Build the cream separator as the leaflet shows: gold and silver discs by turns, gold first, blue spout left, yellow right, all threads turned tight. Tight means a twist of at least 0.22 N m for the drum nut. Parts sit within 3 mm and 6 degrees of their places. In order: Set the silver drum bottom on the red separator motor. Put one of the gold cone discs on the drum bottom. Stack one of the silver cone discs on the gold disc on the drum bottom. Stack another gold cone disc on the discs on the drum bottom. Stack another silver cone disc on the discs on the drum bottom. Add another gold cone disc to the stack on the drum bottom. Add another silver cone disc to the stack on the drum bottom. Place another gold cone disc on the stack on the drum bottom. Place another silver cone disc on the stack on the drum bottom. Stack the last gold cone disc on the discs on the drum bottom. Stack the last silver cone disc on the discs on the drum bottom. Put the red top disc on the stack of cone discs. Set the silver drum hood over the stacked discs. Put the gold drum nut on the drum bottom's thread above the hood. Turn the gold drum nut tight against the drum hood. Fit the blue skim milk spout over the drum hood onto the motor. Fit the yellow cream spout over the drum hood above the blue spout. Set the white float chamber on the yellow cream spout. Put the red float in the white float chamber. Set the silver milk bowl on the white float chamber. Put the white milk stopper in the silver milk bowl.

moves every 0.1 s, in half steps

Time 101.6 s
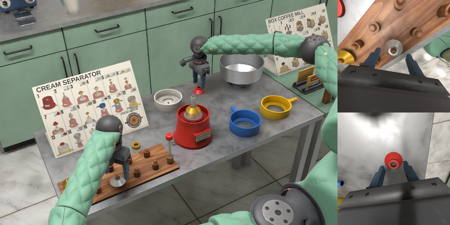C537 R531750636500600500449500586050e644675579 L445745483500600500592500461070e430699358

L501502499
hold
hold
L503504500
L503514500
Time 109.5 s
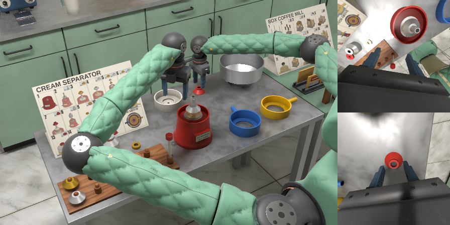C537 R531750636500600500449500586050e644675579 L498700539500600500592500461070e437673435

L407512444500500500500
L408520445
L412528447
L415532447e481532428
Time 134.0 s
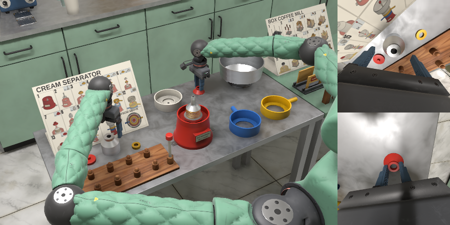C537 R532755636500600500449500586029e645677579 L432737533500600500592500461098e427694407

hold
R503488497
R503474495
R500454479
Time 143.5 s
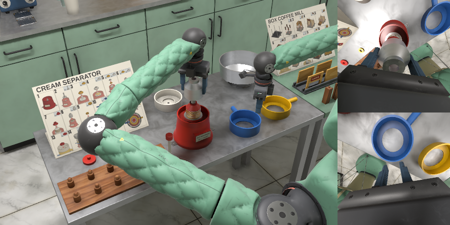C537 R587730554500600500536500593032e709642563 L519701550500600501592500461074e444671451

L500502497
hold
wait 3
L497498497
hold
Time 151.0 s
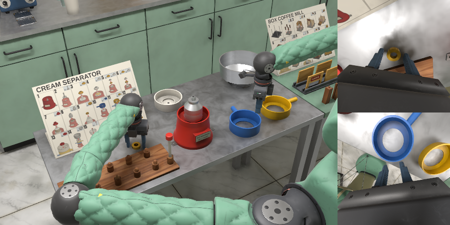C537 R586730554500600500536500593032e709642563 L458759536500600500599500489043e428700414

L501496499500500500460
L503496500500500500465
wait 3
L501486499
L504470499500498500500
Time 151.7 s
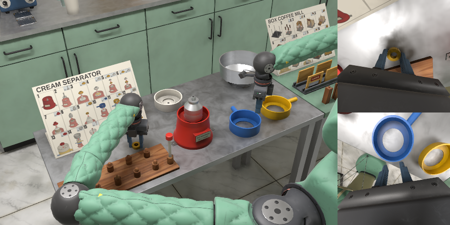C537 R586730554500600500536500593032e709642563 L458758537500600500599500489034e428700414

L507444499500488500500
L513424502500476500500
L527404506500460500500e506464524
L542398508500444500500e508460533
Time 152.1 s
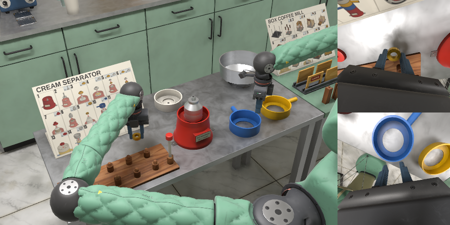C537 R586730554500600500536500593032e709642563 L461744537500600500600500506034e428695415

L556396512499430501500e510460542
L566406514499420501500e515458553
L577412517500414500500e517460555
L587420519500412500500e519458558
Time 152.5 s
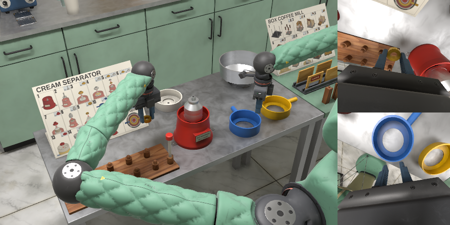C537 R586730554500600500536500593032e709642563 L474725540500600500581500559034e431685422

L591426518500414500500
L595430520500412500500
L599436521500412500500
L599442521499414499500e533452567
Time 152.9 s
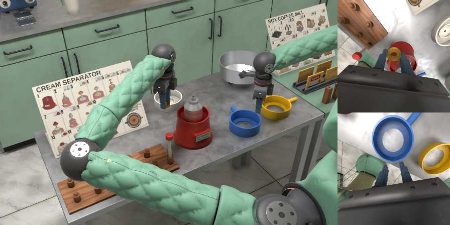C537 R587730554500600500536500593032e709642563 L493710545499600500530500595034e436675434

L602448521499414499500
L597458521500416500500
L584478516500426500500
L564498512501440499500
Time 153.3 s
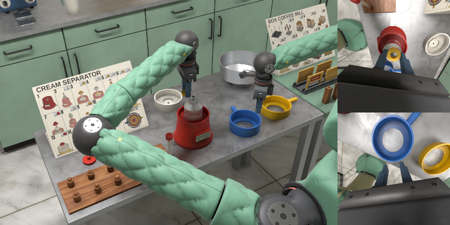C537 R587730554500600500536500593032e709642563 L514703549499600499471501596034e443665446

L538514506501458499500
L517518501500474500500
L504512499500488500500
hold
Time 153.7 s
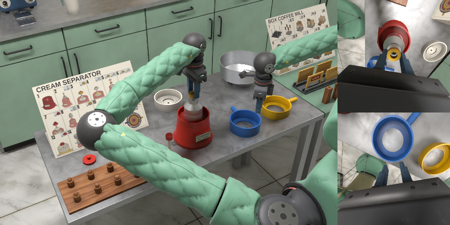C537 R587730554500600500536500593032e709642563 L519706550500600499451500587034e445665450

hold
hold
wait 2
L499498496
hold
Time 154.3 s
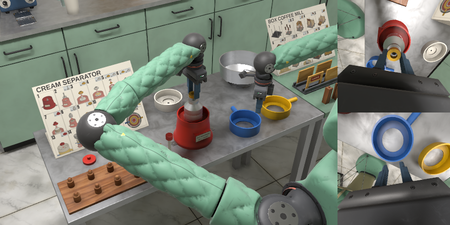C537 R587730554500600500536500593032e709642563 L519706550500600499451500587034e445665449

hold
L500496497
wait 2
L500502500
L500506500
L501510499
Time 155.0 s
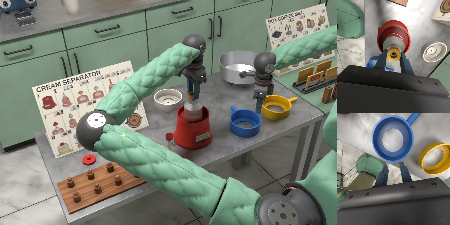C537 R587730554500600500536500593032e709642563 L519707550500600500451500587034e445665449

L501508499
hold
hold
hold
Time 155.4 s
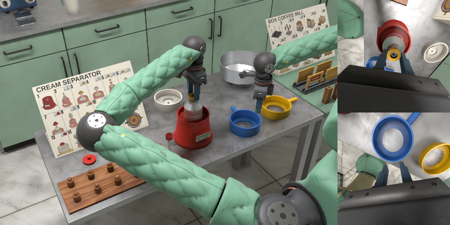C537 R587730554500600500536500593032e709642563 L519709551500600500451500587034e445666450

L500498497501512499500
L500500497501534499500
L500502497500554500500
L500502497500568500500
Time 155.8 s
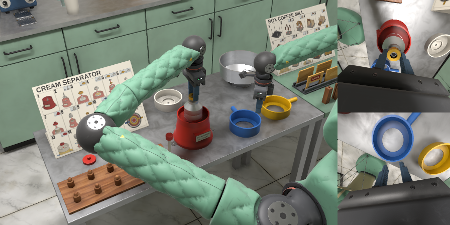C537 R587730554500600500536500593032e709642563 L519709550500600500471500596034e444668450

L500500497500574500500
L500500497500576500500
L500500497500578500500
L500500497500578500500
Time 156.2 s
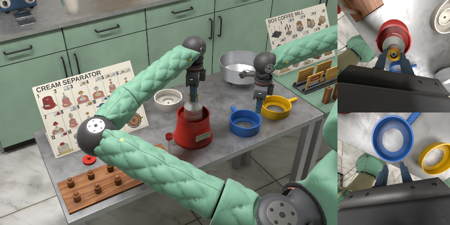C537 R587730554500600500536500593032e709642563 L519709550500600500525500597034e444672451

L500500497500576500500
L500500497500578500500
L499498499500576500500
L500500500500576500500
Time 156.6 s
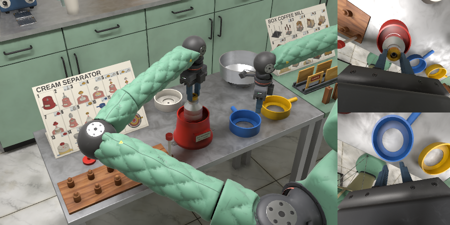C537 R587730554500600500536500593032e709642563 L519709550500600500572500569034e443675452

L501500499500576500500
L500500497500576500500
L500498497500578500500
L501498499500576500500
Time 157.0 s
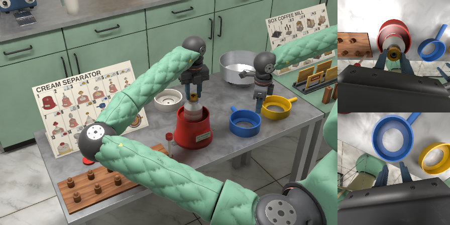C537 R587730554500600500536500593032e709642563 L519709550500600500598500520034e443679453

L501500499500576500500
L501500499500576500500
L501498499500578500500
L501498499499578499500
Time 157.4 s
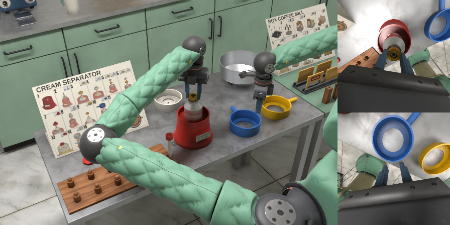C537 R587730554500600500536500593032e709642563 L519709550499600500594500465034e443682454

L501500499499576499500
L501500499500576500500
L503498497501576499500
L503498497500574500500
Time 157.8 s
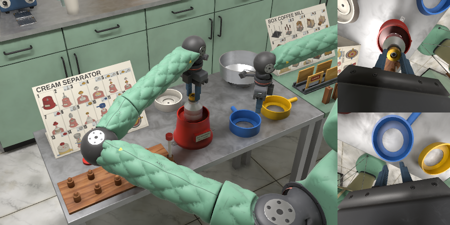C537 R587730554500600500536500593032e709642563 L519709551500600500561500421034e443685455

L500500497500576500500
L501500499499578499500
L501498499499576499500
L503498497500576500500
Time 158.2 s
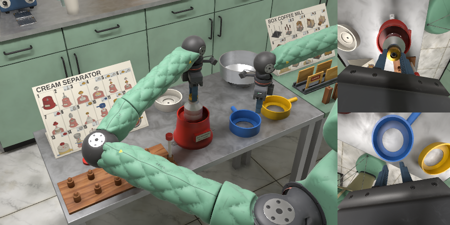C537 R587730554500600500536500593032e709642563 L519709551500600500510500400034e443688456

L502500496500576500500
L502500496500576500500
L502500496499576499500
L502498496499578499500
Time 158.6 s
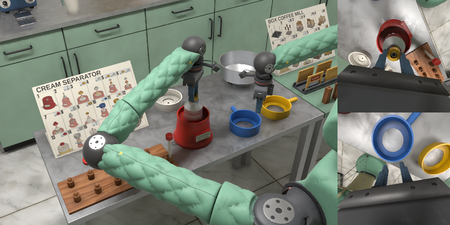C537 R587730554500600500536500593032e709642563 L519709551500600500455500411034e443691457

L500500497500574500500
L500500497500574500500
L500498497500576500500
L500498497500576500500
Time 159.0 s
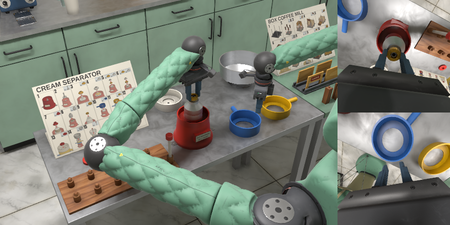C537 R587730554500600500536500593032e709642563 L519709551500600500415500448034e444694458

L502498496500576500500
L502500496500576500500
L502500496500576500500
L500500497500576500500
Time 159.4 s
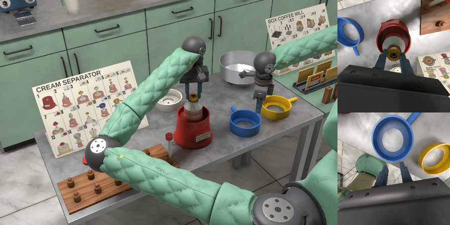C537 R587730554500600500536500593032e709642563 L519709551500600500400500501034e444696458

L500498497500568500500
L500498497500560500500
L500498497500538500500
hold
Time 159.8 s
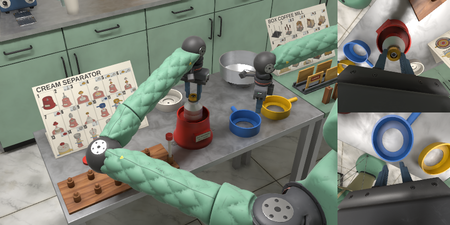C537 R587730554500600500536500593032e709642563 L519709551500600500409500542034e444698459

L500498497500502500500
hold
L500498497500500500511
hold
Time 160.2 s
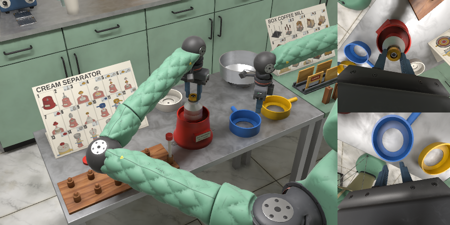C537 R587730554500600500536500593032e709642563 L519709551500600500410500543045e444698459

hold
L500498497
hold
L500498497500482500500e499476496
L501498499500460500500e496444487
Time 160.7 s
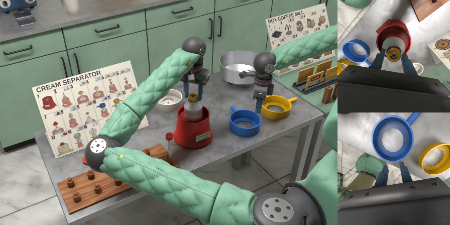C537 R587730555500600500536500593032e709642563 L519710551500600500406500534045e444696458

L500494497500434500500e495430480
L500494497500416500500
L500496497500404500500
L499498499500394500500e501492501
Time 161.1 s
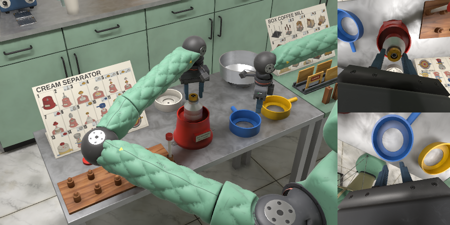C537 R587730554500600500536500593032e709642563 L519709551500600499404499472045e443685455

L499498499501390499500
L500496497501392499500e501486499
L502498496500390500500
L502496496500388500500
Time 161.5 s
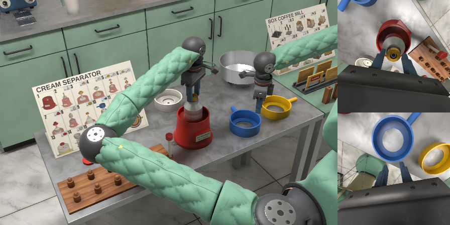C537 R587730554500600500536500593032e709642563 L519709550500600500454500411045e443681454

L501496499500390500500
L500496500500392500500e503484500
L500498497500392500500
L502496496500392500500
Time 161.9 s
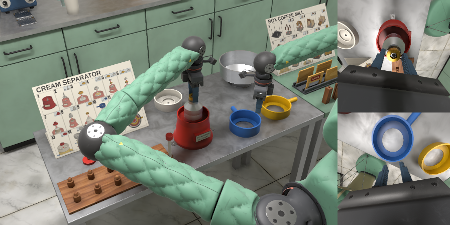C537 R587730554500600500536500593032e709642563 L519709550500600499532499405045e443677452

L500498497501390501500
L500496500501390501500e504484502
L500498497500390500500
L500496497500388500500e503480497
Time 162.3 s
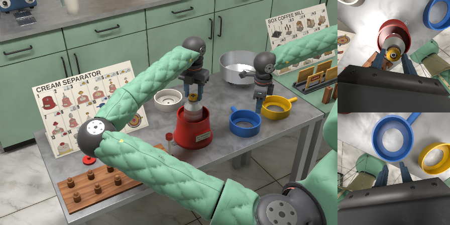C537 R587730554500600500536500593032e709642563 L519709550500600500590500457045e444673451

L500498497500392500500
L501496499500390500500
L500496497500388500500
L500496497501390501500e506480500
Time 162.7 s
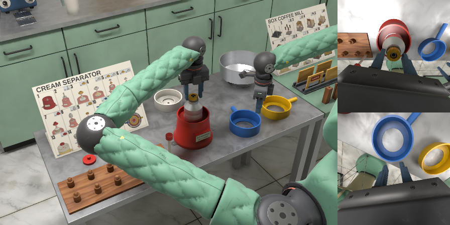C537 R587730554500600500536500593032e709642563 L519709550500600500593500537045e444669450

L500498497501388501500
L500496497500392500500
L500498497500392500500e507480502
L500496500500388500500
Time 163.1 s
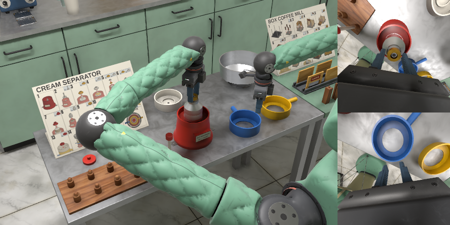C537 R587730554500600500536500593032e709642563 L519709550500600500538500592045e445663448

L501496499500390500500
L500498497500390500500e508480500
L500498497500400500500
L500496497500424500500
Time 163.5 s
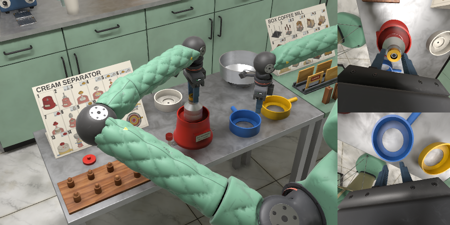C537 R587730554500600500536500593032e709642563 L519709550500600500465500594045e446658447

L501496499500452500500
L500498497500480500500
hold
hold
L501496499500500500460
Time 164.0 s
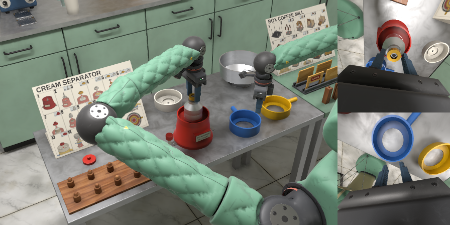C537 R587730554500600500536500593032e709642563 L519709550500600500451500587045e447656447

L501496499500500500460
L500498497501500501460
L500498497501500501460
L500498497500500500490
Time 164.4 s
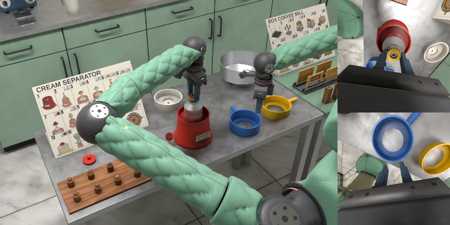C537 R587730554500600500536500593032e709642563 L519709550500600500451500587035e447656447

L500498497500500500490
L500498497500500500490
hold
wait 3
L500498497500524500500
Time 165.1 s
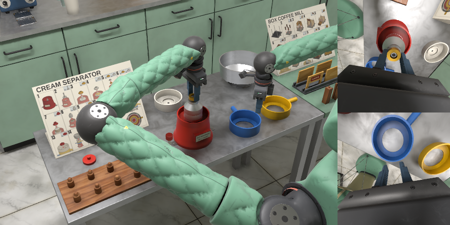C537 R587730554500600500536500593032e709642563 L519709550500600500451500587035e447656447

L500498497500550500500
L500498497500576500500e498522513
L500498497500596500500
L500498497500608500500
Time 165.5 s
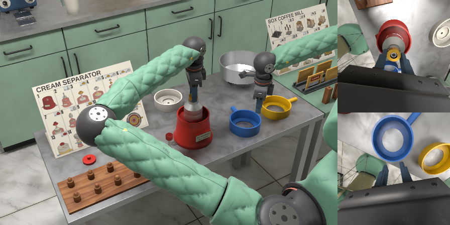C537 R587730554500600500536500593032e709642563 L519709550500600500501500600035e446660448

L500498497500610500500
L500498497500610500500e496530514
L500498497500610500500
L501498499500610500500
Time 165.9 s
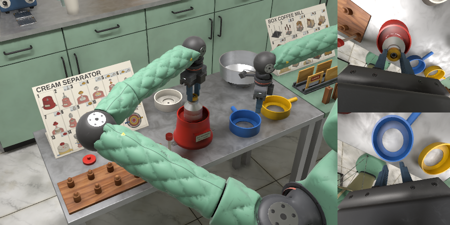C537 R587730554500600500536500593032e709642563 L519709550500600500572500569035e445665449

L501498499499612499500e499532517
L500498497500610497500
L500498497501608499500
L501498499500608500500e499524511
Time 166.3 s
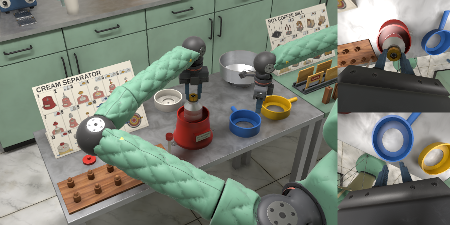C537 R587730554500600500536500593032e709642563 L519709550500600500600500496035e444671450

L501498499499612499500
L501498499499610499500
L502498496499612499500
L502498496499612499500e499526511
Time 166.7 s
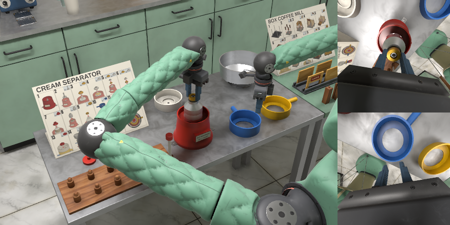C537 R587730554500600500536500593032e709642563 L519709551499600500566500425035e443675452

L503498497499610499500
L503498497499610499500
L502498496499610499500
L502498496499612499500e501522510
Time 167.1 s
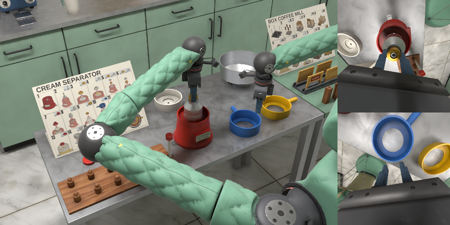C537 R587730554500600500536500593032e709642563 L519709551500600500492500400035e443679453

L502498496499612499500
L502498496499608501500
L502498496499610501500
L500498497497610500500e504522513
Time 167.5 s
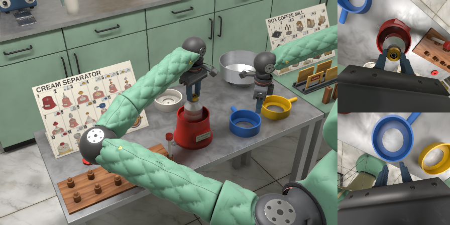C537 R587730554500600500536500593032e709642563 L519709551500600501422500437035e443683454

L500498497497610500500
L500498497500610500500
L500498497500606500500e504514510
L500498497500588500500e501484499
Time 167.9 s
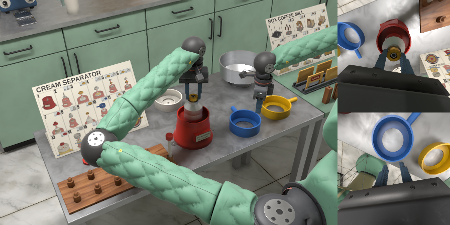C537 R587730554500600500536500593032e709642563 L519710551500600500401500512035e443686455

L500498497500564500500e503480500
L500498497500534500500
hold
L500498497500502500500
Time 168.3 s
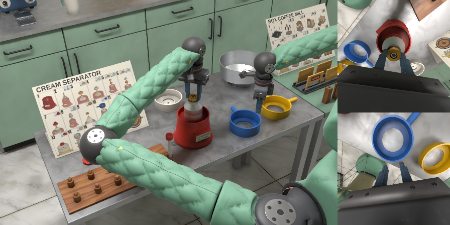C537 R587730554500600500536500593032e709642563 L519710551500600500409500541035e443683454

hold
L500498497500500500511
hold
hold
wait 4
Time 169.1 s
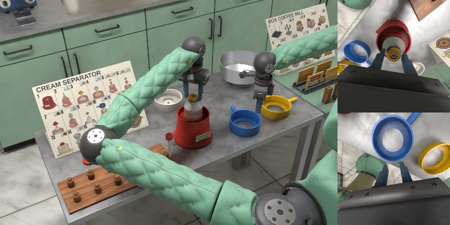C537 R587730554500600500536500593032e709642563 L519710551500600500409500541046e443683454

hold
L500496497500496500500
L500496497500478500500
L500496497501454501500
L501498499501424501500e503486500
